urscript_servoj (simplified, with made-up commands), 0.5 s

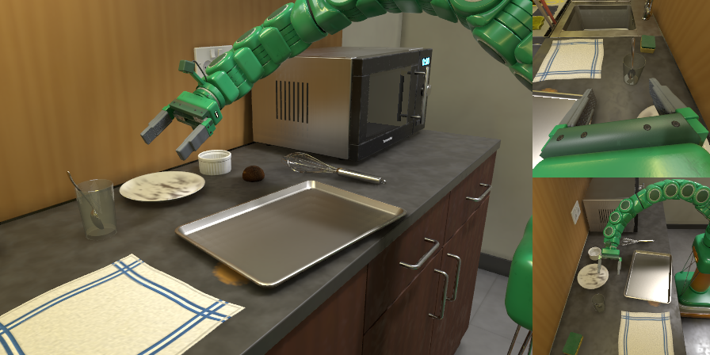R joints -29 17 15 16 46 21 63, 755 403 158, 4 85 -52, 98 5 17, 94. Camera 68 906 374, 61 -72 -33, -77 -64 -2
servoj([-0.5074, 0.2885, 0.2586, 0.2835, 0.8003, 0.3585, 1.0995])
rq_move(0)

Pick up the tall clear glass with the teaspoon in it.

servoj([-0.6846, 0.3044, 0.4003, 0.3051, 1.0014, 0.2889, 1.0215])
